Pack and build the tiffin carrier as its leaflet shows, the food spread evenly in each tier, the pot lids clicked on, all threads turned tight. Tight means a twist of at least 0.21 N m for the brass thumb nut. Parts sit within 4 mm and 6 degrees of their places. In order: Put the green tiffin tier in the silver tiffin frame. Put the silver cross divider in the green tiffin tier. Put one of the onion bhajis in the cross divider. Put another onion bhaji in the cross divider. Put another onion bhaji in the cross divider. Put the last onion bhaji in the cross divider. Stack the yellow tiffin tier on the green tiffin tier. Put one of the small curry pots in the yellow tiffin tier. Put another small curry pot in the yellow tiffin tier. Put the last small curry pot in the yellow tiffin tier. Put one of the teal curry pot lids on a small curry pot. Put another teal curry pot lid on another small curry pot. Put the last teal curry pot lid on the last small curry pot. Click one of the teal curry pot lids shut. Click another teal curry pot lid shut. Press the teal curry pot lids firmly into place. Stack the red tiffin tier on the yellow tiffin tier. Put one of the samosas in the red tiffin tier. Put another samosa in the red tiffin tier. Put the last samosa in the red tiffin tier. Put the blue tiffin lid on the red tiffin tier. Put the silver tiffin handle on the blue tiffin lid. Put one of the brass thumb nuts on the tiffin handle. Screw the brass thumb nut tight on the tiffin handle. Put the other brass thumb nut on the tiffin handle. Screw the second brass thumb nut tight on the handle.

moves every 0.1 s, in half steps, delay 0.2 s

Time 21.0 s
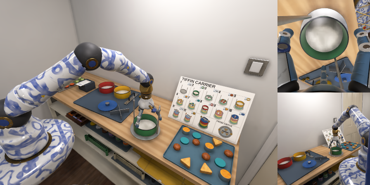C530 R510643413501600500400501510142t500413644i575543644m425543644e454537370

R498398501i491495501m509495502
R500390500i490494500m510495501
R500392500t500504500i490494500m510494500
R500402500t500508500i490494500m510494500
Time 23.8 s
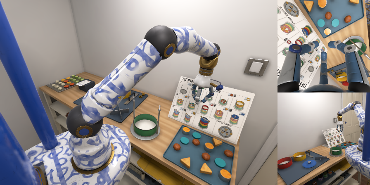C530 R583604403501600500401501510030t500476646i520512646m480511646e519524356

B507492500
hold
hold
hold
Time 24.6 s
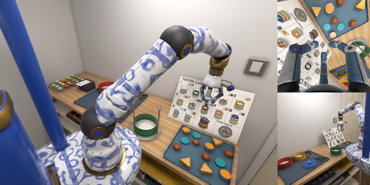C530 R590604402501600500401501510031t500476647i520512646m480512646e525524355

R419472529500508500500
R402480536500510500500
R393486541501510502500
R393488539501510502500
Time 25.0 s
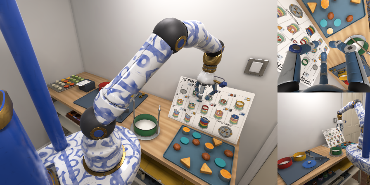C530 R577600407502600500401502514031t500476647i520512646m480512646e515516355

R391492540501510502500
R391496541499512502500
R391498541499512502500
R391500541501510502500
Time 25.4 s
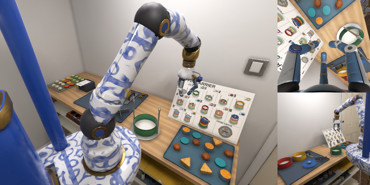C530 R555598416502600500402502522031t500476647i520512646m480512646e503509356

R391506541501510502500
R393510541501510502500
R393516541501510502500
R395520538501510502500
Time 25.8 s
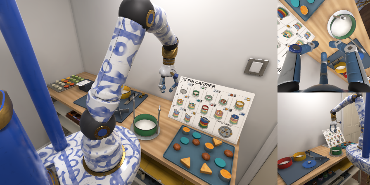C530 R532599425501600500404501530031t500476647i520512646m480512646e494505359

R395526538501510502500
R397530540501510502500
R399536539500510500500
R402542536500510500500
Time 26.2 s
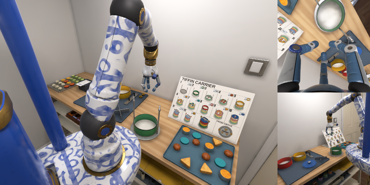C530 R510603434501600500407501537031t500476647i520512646m480512646e489505364

R404550536501508502500
R406556535501508502500
R412564534501508502500
R418572532502508501500
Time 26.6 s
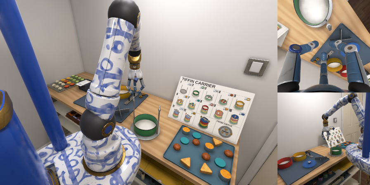C530 R489613442501600499410501543031t500476647i520512646m480512646e487509374

R425582530502508501500
R436588524502506499500
R449594519502504499500
R465594514502504499500
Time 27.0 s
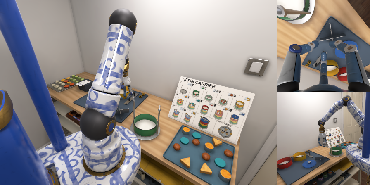C530 R474627448500600499412501548031t500476647i520512646m480512646e485515384

R481576507
R492558502
R498530501
hold
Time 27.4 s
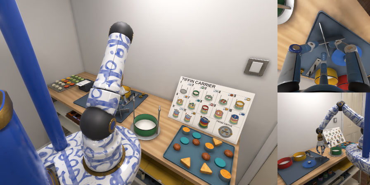C530 R466646451501600499414501550031t500476647i520512646m480512646e481525397

hold
hold
hold
hold
R502500499
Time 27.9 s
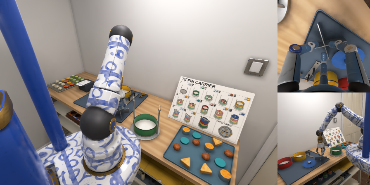C530 R465650451501600500414500550031t500476647i520512646m480512646e481527399

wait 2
R500498500
hold
R501502502
R502516506
R503530510499498502500
R502534508
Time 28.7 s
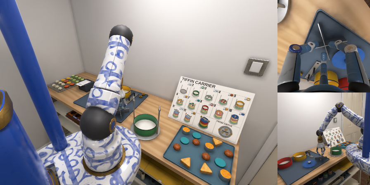C530 R466650451501600500414500550031t500476647i520512646m480512646e481527399

R501530504500498500500
R500518500
hold
hold
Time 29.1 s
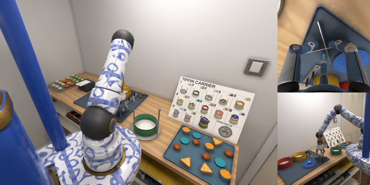C530 R466656453500600499413500549031t500476647i520512646m480512646e482532402

hold
Rt500499500i496497501m504498501
hold
hold
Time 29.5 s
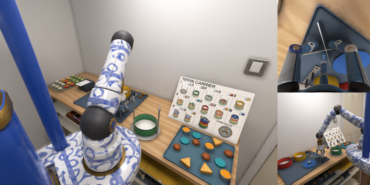C530 R466657453500600500413500549031t500476647i520512646m480512646e481532403

Ri496498501m504498501
Ri495497500m504497500
Ri495497499m505497500
Ri495497499m505497499
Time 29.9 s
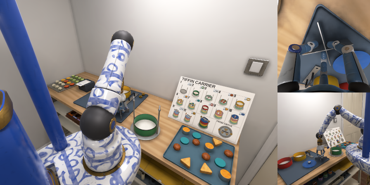C530 R466657453500600500413500549024t500475647i515509648m484509648e481532403

Ri496498499m504498499
Ri494498498m504498499
Ri493497497m506498498
Ri491497496m508497497
Rm509498496
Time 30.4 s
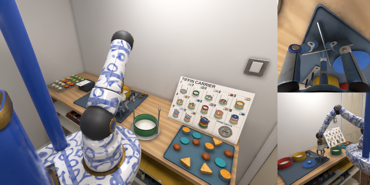C530 R466657453500600500413500549018t500475647i512506647m488506647e481532403

R500496500i490498496m510498496
R501472498i490499495m510499495
R503442497500502500500i490500495m511500495
R507412494500504500500
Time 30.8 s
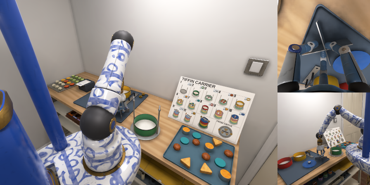C530 R466656453500600500413500549017t500475647i511505647m489505647e481531402

R510396491500506500500
R516390485500510500500
R523390479500514500500
R530394473498516501500
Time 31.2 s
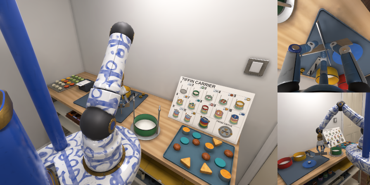C530 R468638451500600500415500552017t500475647i511506647m489506647e482519390

R537400469498520501500
R545404462499524502500
R554410456499528502500
R560424448498532501500
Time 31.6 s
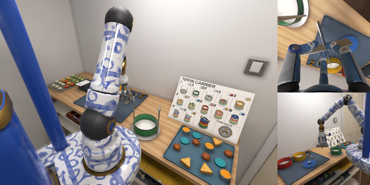C530 R475616446500600501422500563017t500475647i511506647m489506647e482508374

R565436444498536501500
R569454443498538501500
R570470440498538501500
R570484440498538501500
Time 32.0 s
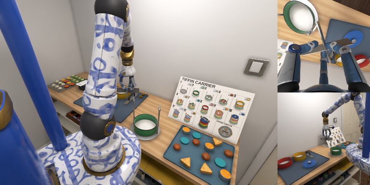C530 R487601434499600501439499579017t500475647i511506647m489506647e478501360

R570494438498538501500
R568506441498538501500
R565520444498536501500
R550550457499528498500
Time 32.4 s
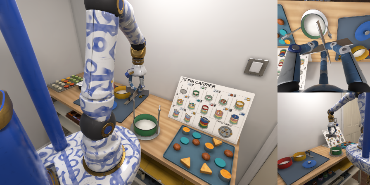C530 R502598421499600501463499593017t500475647i511506647m489506647e476499352

R534582472499518498500
R515602487
R505610496
R498606499
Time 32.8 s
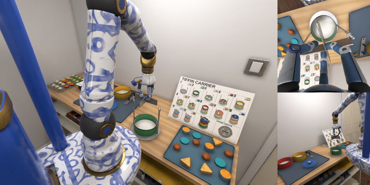C530 R511611413499600501480499598017t500475647i511506647m489506647e482501356

R498600499
R498580501
R498556501
R498528501
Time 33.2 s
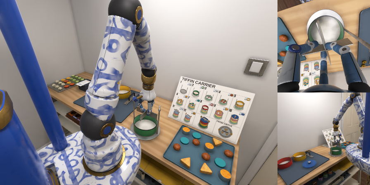C530 R511633413499600500480500598017t500475647i511506647m489506647e492508367

R498510501500500500500
hold
hold
R496506501501504498500
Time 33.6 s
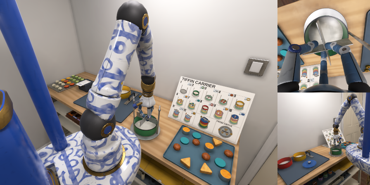C530 R511639413499600500480500598017t500475647i511506647m489506647e494509370

R492516500501506496500
R494522500
R496520501
R500514500
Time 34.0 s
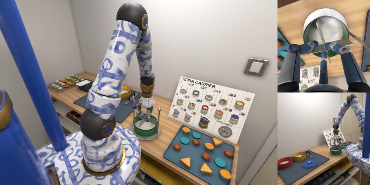C530 R510641413501600500483500598017t500475647i511506647m489506647e493510372

hold
hold
R500498500
R500502500
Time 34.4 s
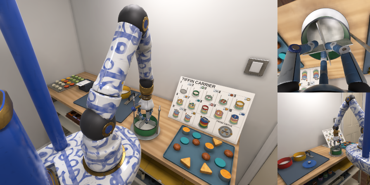C530 R510644413501600500483500598017t500475647i511506647m489506647e494511373

R500518500
R500536500
R501544502
R501538502
R500522500
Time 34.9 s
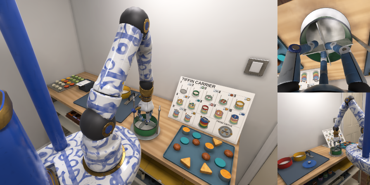C530 R510648413501600500483500598017t500475647i511506647m489506647e495513376

R499506498500500500500
hold
hold
Ri504502500m496502500
